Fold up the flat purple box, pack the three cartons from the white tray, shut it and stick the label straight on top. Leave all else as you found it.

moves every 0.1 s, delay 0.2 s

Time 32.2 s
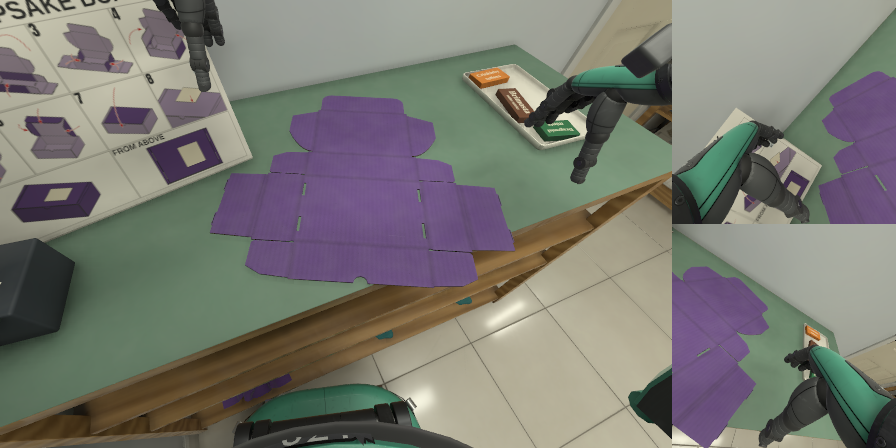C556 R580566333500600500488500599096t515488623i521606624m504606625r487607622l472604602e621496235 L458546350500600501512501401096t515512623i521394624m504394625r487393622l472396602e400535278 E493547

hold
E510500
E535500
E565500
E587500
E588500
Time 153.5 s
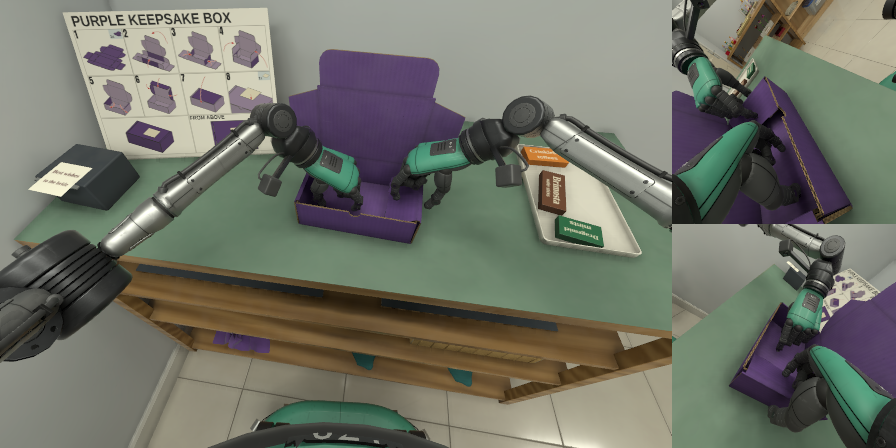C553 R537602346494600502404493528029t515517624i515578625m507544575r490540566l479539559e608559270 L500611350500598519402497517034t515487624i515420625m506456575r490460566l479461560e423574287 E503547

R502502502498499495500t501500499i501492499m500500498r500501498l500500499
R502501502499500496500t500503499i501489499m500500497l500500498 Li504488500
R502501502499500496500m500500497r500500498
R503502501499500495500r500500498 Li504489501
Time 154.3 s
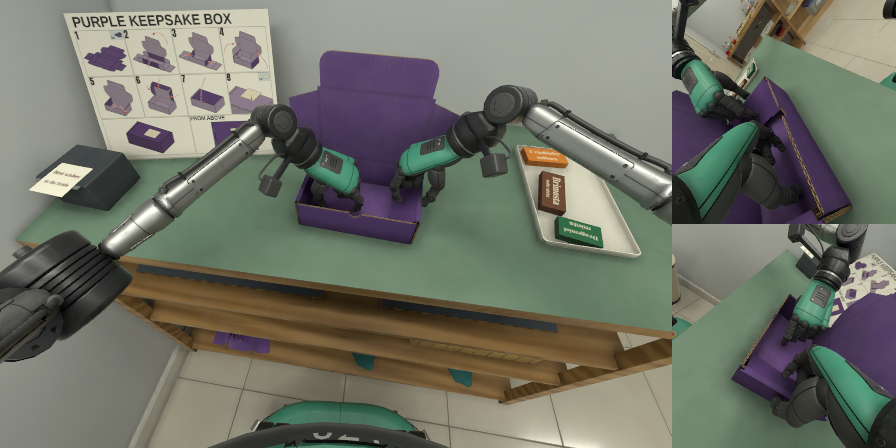C553 R537603346508600498403508524016t516527623i515574625m507544571r490541563l479539557e605557275 L500611351500598519402497517034t515487624i515419625m506456575r490460566l479461560e423574287 E503547

R502501501499500498500t500503500
R503501501
Rt500503500i501492499
hold
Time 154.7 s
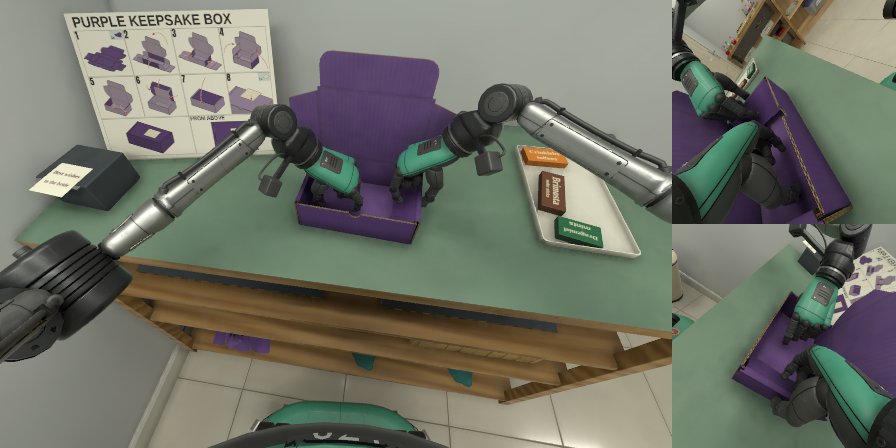C553 R537603346511599497404511525015t516528624i515572625m507544571r490541563l479540557e604556276 L500611351500598519402497517034t515487624i515420625m506456575r490460566l479461560e423574287 E503547

Rt500503499i501491498
Rt500504499 Li503489500
R502502502500500498500
R501504502498500493500i500493499m500500499r500500499l500500499
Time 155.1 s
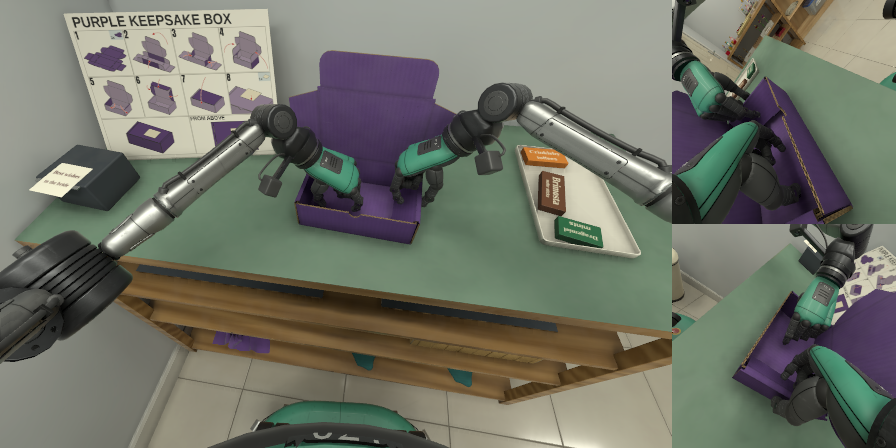C553 R537603346511599497404512525013t516529624i515571625m507544571r490541563l479540557e604556276 L500611351500598519402497517034t515487624i515420626m506456575r490460566l479461560e423574287 E503547

R500506502497500489500i500493499
R500507502496500487500m500500498r500501498l500500499
R500508502496500486500t501504499i501494499m500500497r500501498l500500498
R500508502497500487500t500504499m500500497r500500497 Li504489501
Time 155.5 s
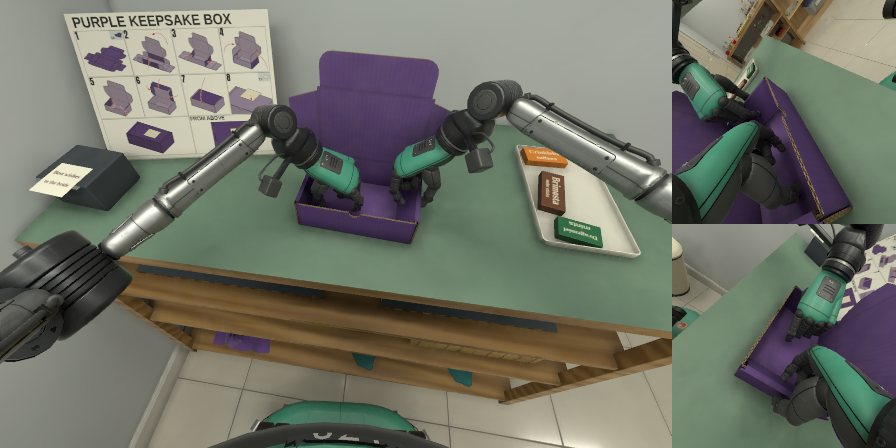C553 R537604346520598495405521524010t516530623i515568625m507544570r490541562l479540556e601555279 L500611351500598519402497517034t515487624i515420625m506456575r490460566l479461560e423574287 E503547

R501509501497500489500t500503499i500498500m500500497r500500497l500501498
R503510501497500491500t500503500m500501498l500501498
R503510501497500492500t500503500i500499501r499501499
hold
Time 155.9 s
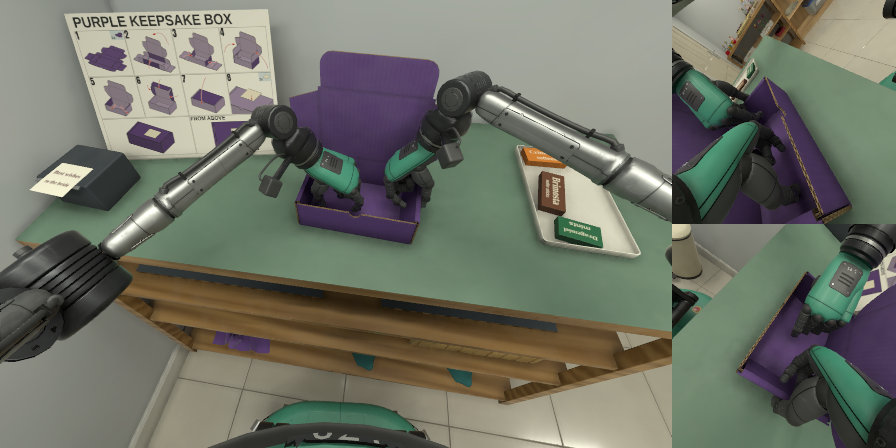C552 R537605347537592491411538523011t516529624i516566624m507544566r490541559l478540554e596554285 L500611351500598520402497517034t515487624i515419625m506456575r490460566l479461560e423574287 E503547

Rm500500501r500500501l500500501 Li504490501
Ri500498500
Rm500500502
Rt501511497i501495499r500500501l501499501
Rt501517496i501490498
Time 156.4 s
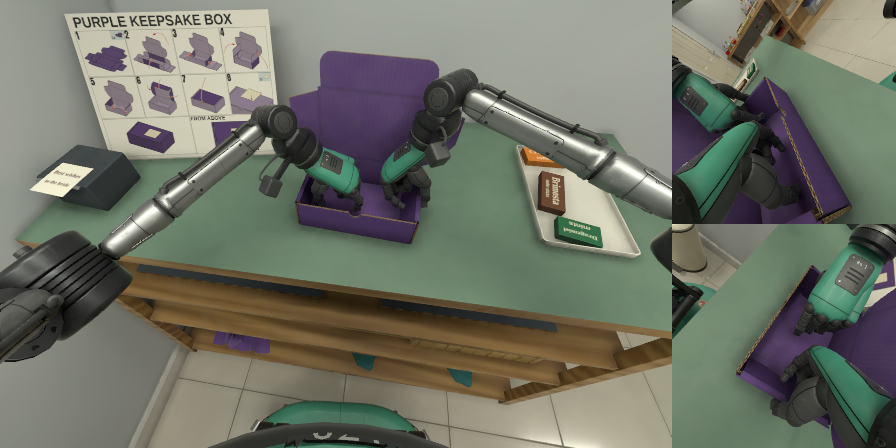C552 R537606347543590490413544522015t515526624i515568625m507544566r490542559l478541553e593553287 L500611351500598520402497517034t515487624i515419626m506456575r490460566l479461560e423574287 E503547

hold
Rt501515496i501488497
Rt502515496i502487497
R505508501i502485497
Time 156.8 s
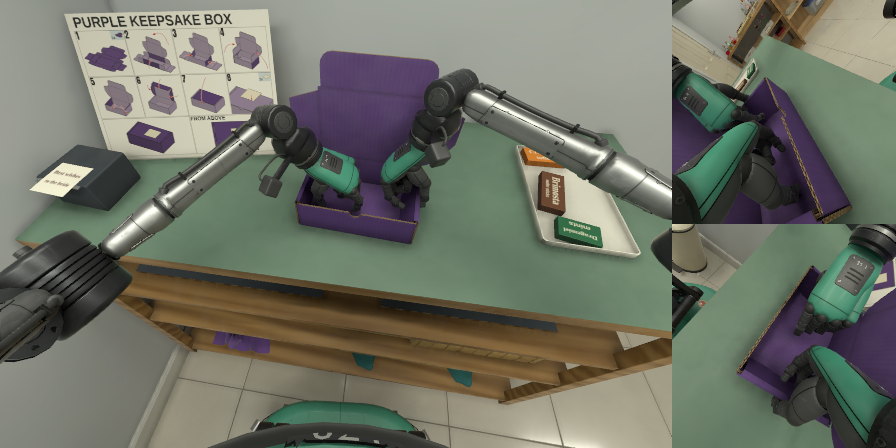C552 R537606347543590490413544522012t515529624i515568625m507544567r490541560l479540554e593553287 L500611351500598520402497517034t515487624i515419626m506456575r490460566l479461560e423574287 E503547

Rt502516495i503484496r500500499
Rt502517495i503483496m500500499l500501499
R505508500499501498500t502518495i503482495
R504508500t501519494i502481494
Rt501520494i502480494m500500499r500501499l500500499 Li505490500
Rt502520493i503479494
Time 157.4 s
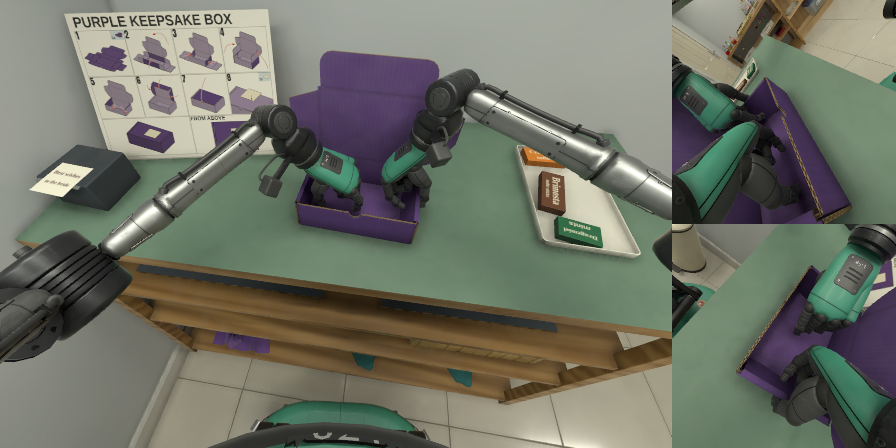C552 R537606347542590490413543523011t516530623i516568625m507544566r490541559l478541553e594553286 L500611351500598520402497517034t515487624i515419626m506456575r490460566l479461560e423574287 E503547

Rt502521493i503480494m500500499
Rt502521492i503480493m500500499r499500499
Rt502522492i503482493l500501499
Rt502522492i503483494m500501499
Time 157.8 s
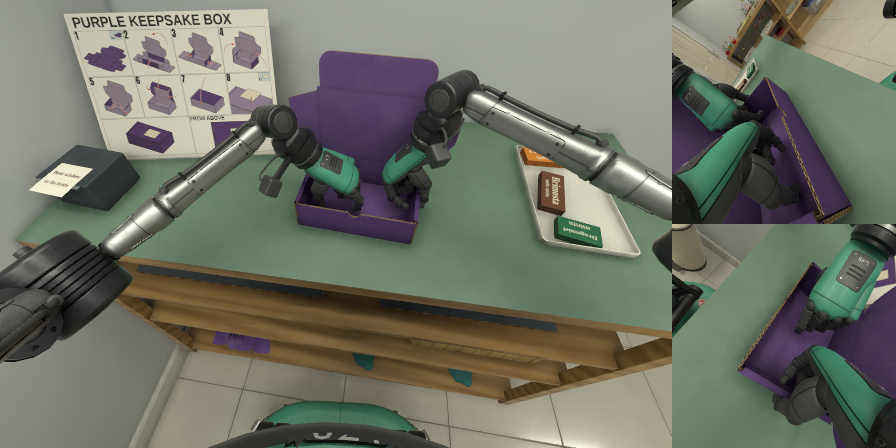C552 R538606347543589489414545523003t516534622i516561624m507544565r490542558l478541553e593553286 L500611351500598520402497517034t515487624i515420625m506456575r490460566l479461560e423574287 E503547

Rt502523491i502484494r500501499 Li504489501
Rt502523490i502482493m500500499
Rr500501499
R499505501t503520492i503484493m500500499l500500499
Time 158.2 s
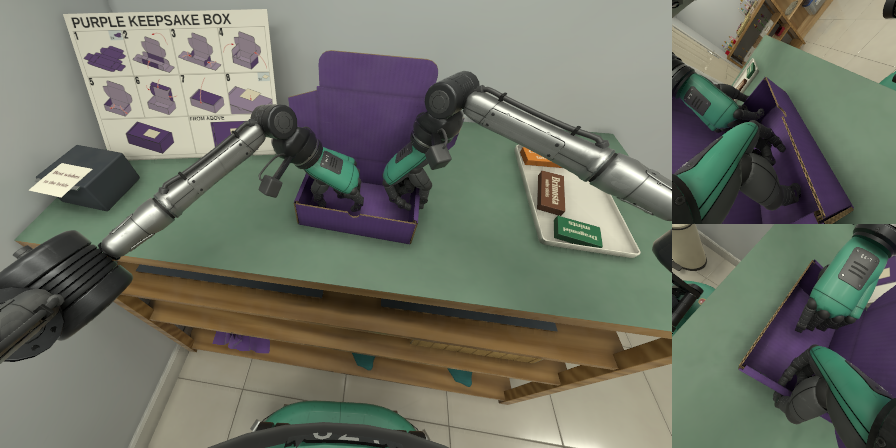C553 R538607347544589489414545523000t516536622i516558623m507545564r490543557l478542552e593553286 L500611351500598520402497517034t515487624i515420625m506456575r490460566l479461560e423574287 E503547

R499509501t502517494i502486495r500500499 Li504489502
R499514500t501515495i501489496
R499514500t501515495i501491497
Rt501514496i502490497l501500500 Li504488500
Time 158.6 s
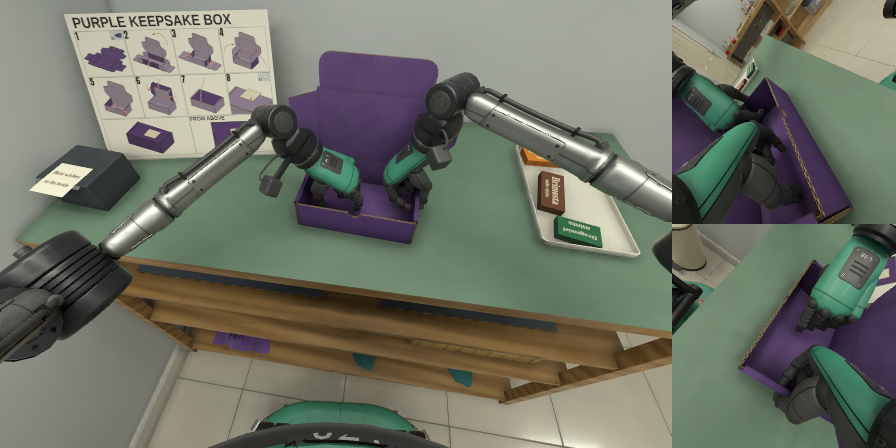C552 R538607347543590489413544523001t516535622i517557623m507545563r490543556l478542551e593554286 L500611351500598520402497517034t515487624i515420626m506456575r490460566l479461560e423574287 E503547

Ri501492497
Rt501514496
Ri501493498
Rt501514496i501494498
Rt501510498i501495499
Rt500504499i500498499
Rt500500499i500501500
Rt500500499
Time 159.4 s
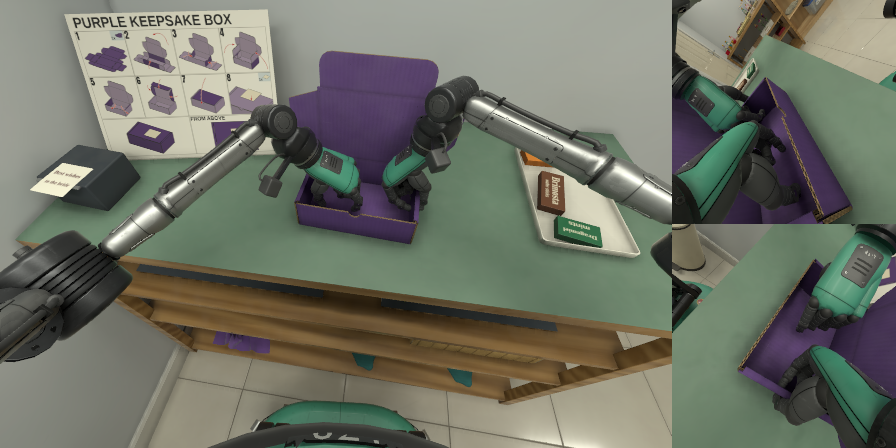C552 R538608347543590490413544523002t516533623i517555622m507545563r490543556l478542551e593554286 L500611351500598520402497517034t515487624i515420626m506456575r490460566l479461560e423574287 E503547

Rt501500500i500502501
Rt501499500i500503500
Rt500494501i499508501m500500502r500499501l500499501 Li504488500
Rt500486501i499519502r500499502
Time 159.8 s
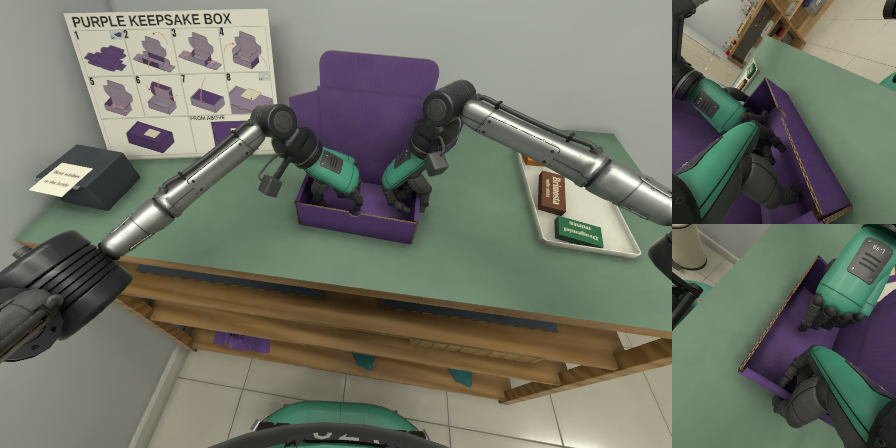C553 R538610346544589489414545523006t515530622i517557622m507545563r490543556l478542551e593554286 L500611350500598519402497517034t515487624i515420626m506456575r490460566l479461560e423574287 E503547

Rt500478501i499525503m500498507r500498506l501498505
Rt500479500i499526502m499498508r500499504l501499503
Rt500488500i499529501m499499507l501499505
Ri499531500m500501504r500500502l500499504
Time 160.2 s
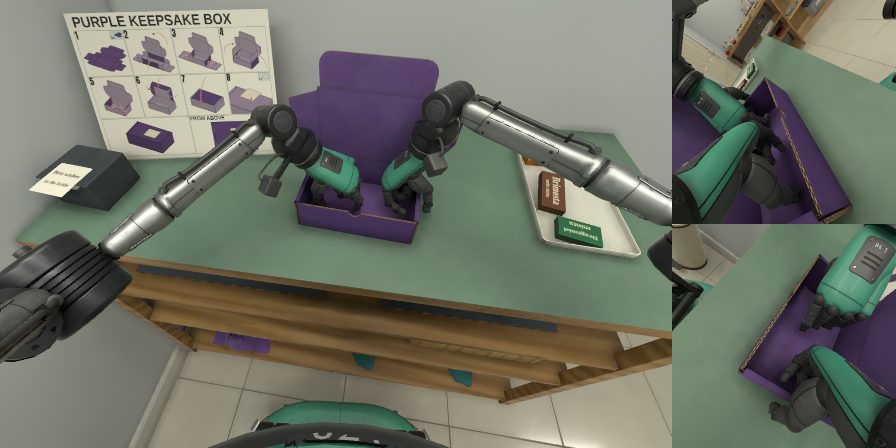C553 R538610346544589489414545523025t516516624i516568623m507544566r490541559l478540553e593554286 L500611351500598519402497517034t515487624i515420625m506456575r490460566l479461560e423574287 E503547

Ri499534498l500499504
Ri498535497r500500502
Ri498537495m500500501r500500502
Ri498538494r500500502
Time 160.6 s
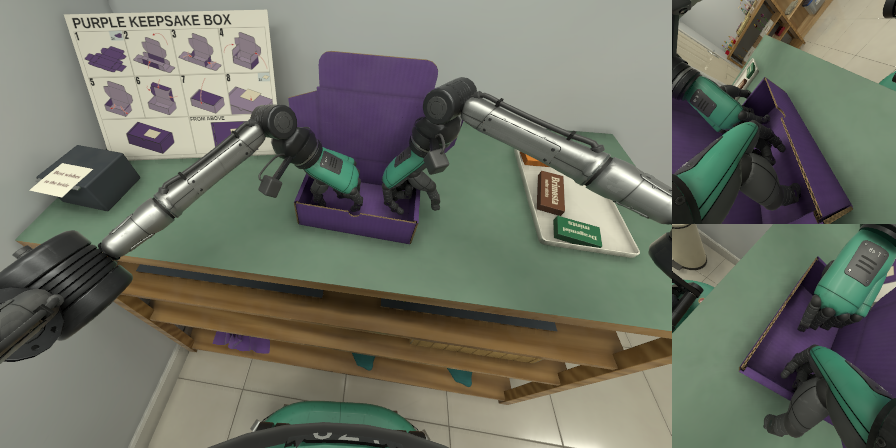C552 R538609347544589489414545523040t516504624i516575625m506544573r490541563l478539558e593554286 L500611351500598520402497517034t515487624i515420625m506456575r490460566l479461560e423574287 E503547

Ri498538492r500500502
Ri499538491 Li505488500
Ri498537491r500499501
Ri498536490
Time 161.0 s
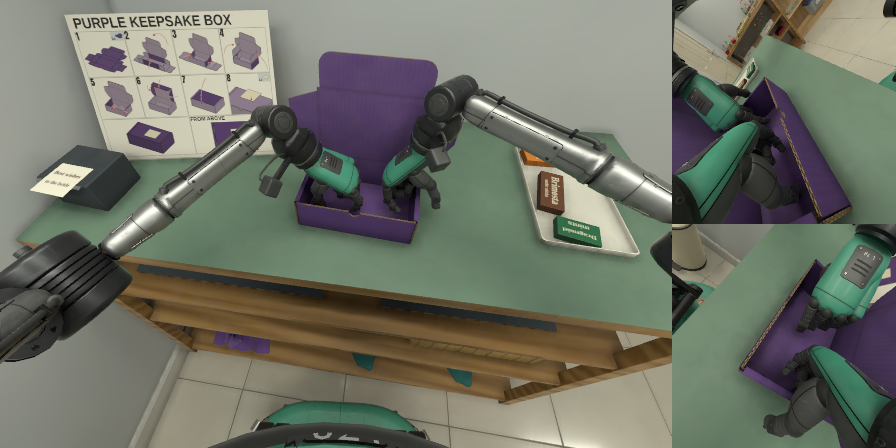C552 R538608347543590489413544523044t516504624i516582626m506544574r490541565l478539560e593554287 L500611351500598520402496517034t515487624i515420625m506456575r490460566l479461560e423574288 E503547

Ri499535490
hold
Li504491500
Li504492501
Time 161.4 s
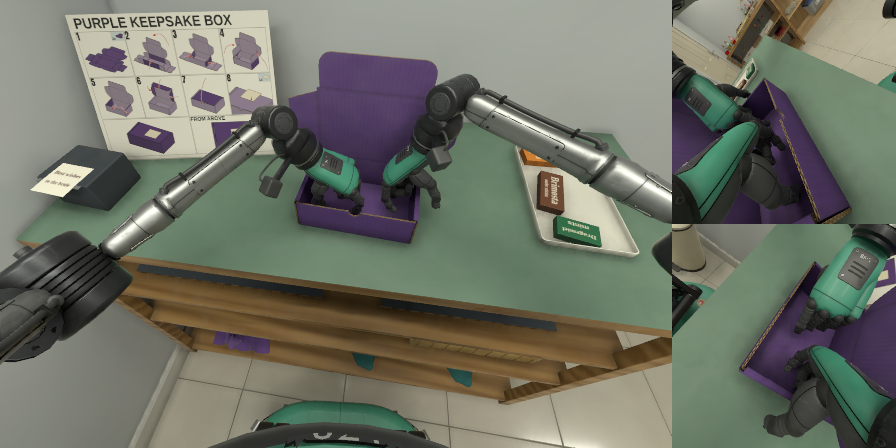C552 R538607347542590490413543523048t516504624i515589625m506544574r490540566l478539560e593554287 L500611351500598520402497517035t515487624i515417625m506456575r490460566l479461560e423574288 E503547

R501512502499500499500i499527492
R502502503500500504500 Li503493501
R503490505502500511500i498522493 Li503493501
R505475505504500517500i499506498e522495486 Li503493501
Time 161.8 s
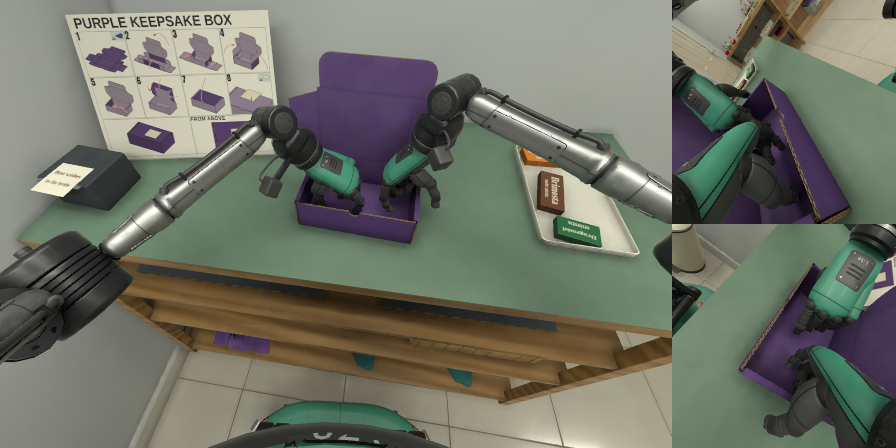C552 R538607347541591490412542523051t516504624i515595624m506544574r490540566l478539560e594554286 L500611351500598520402497517035t515487624i515417625m506456575r490460566l479461560e423574288 E503547

R508463502506500521500i500479507 Li503494501
R511459501506501525500i501475508
R514460502506503527500i501480505 Li502495501
R515465506505506527500i501491501
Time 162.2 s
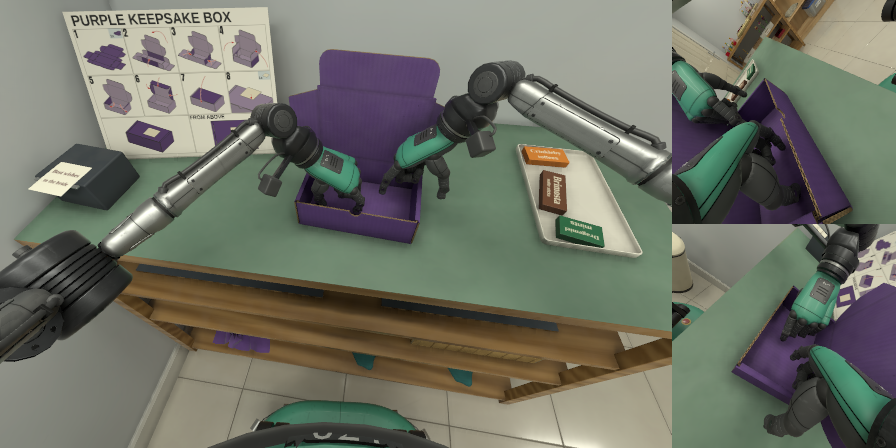C553 R539597347518598496405519524058t516504624i514610621m506544574r490540566l478539560e603553279 L500611350501598519402497518035t515487624i516417625m506456575r490460566l479461560e423574287 E503547

R515470509504509526500 Li502495501
R515474512503511526500 Li501495501
R515477514502512526500
R516478515501513526500
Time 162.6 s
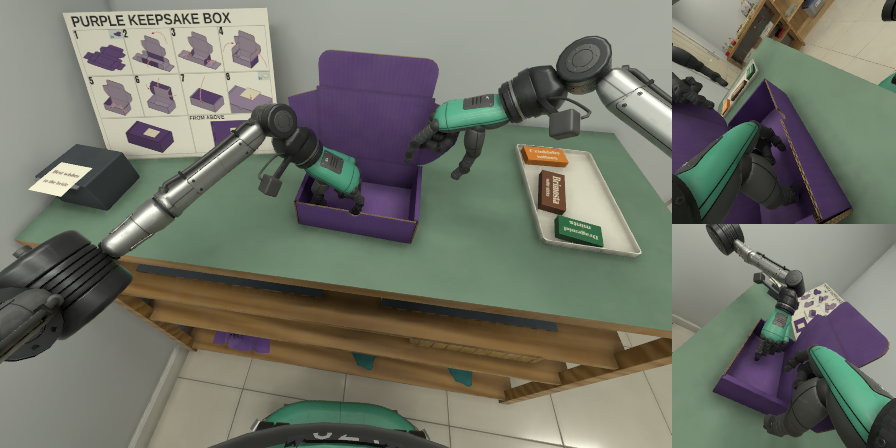C553 R542582349480598504408479532048t516504624i515589625m506544574r490540566l478539560e612554269 L500611350501598519402497518035t515487624i516419625m506456575r490460566l479461560e423574287 E503547

R515478514501513526500
R515479514502513526500e504510483 Li502495501
R514480514502513526500
R513479514501513526500 Li502496501
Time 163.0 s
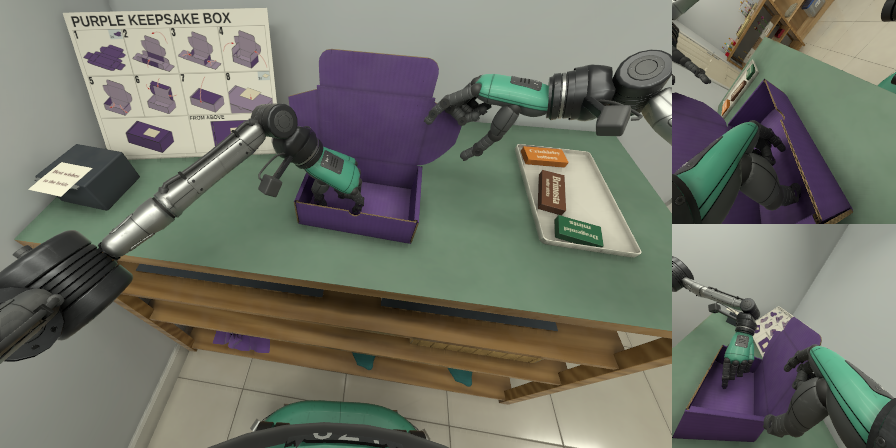C553 R547571355446583514429447546048t516504624i515589625m506544574r490540566l478539560e615558261 L500611350501598519402497518034t515487624i515419625m506456575r490460566l479461560e423574287 E503547

R510481514501512525500
R497487517501510521500
R482494518501508516500
R471500517501505509500 Li501495501
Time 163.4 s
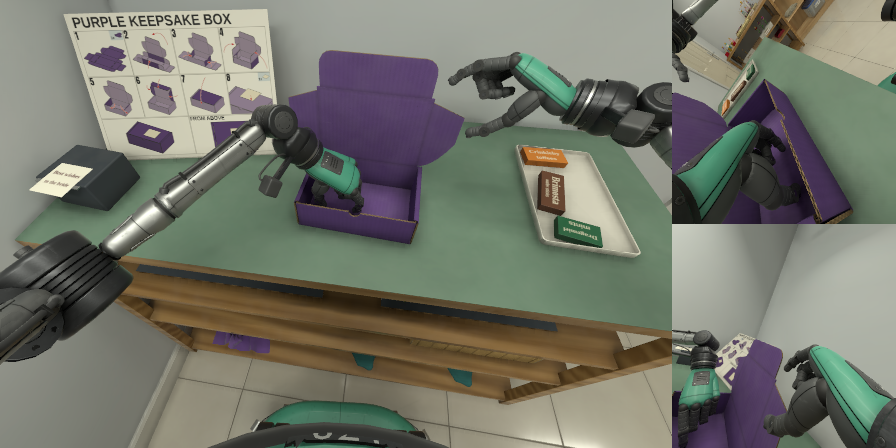C552 R552560360423558528463425555048t516504624i515589625m506544574r490540566l478539560e614564255 L500611350501598519402497518034t515487624i515419626m506456575r490460566l479461560e423574287 E503547

R470504513
R481504508e494502508
hold
Li502496500
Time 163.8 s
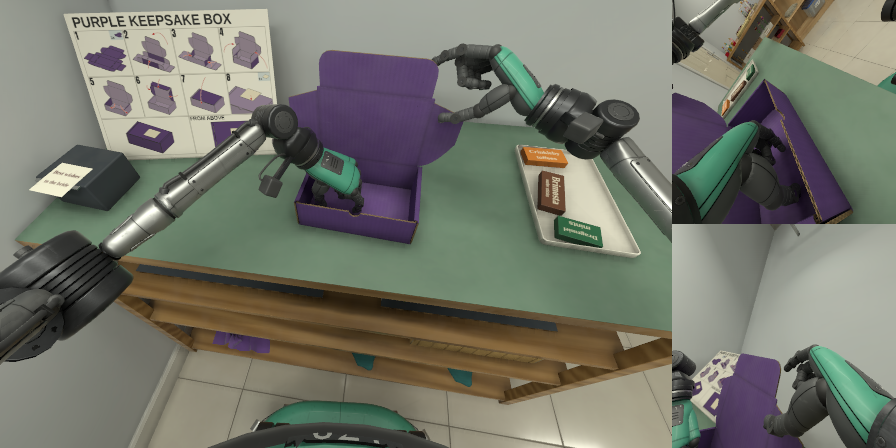C552 R541559366418546534479420556048t516504624i515589625m506544574r490540566l478539560e608571259 L501611350501598519402497518034t515487624i515419626m506456575r490460566l479461560e423574287 E503547

hold
hold
Li502496501
R500502503
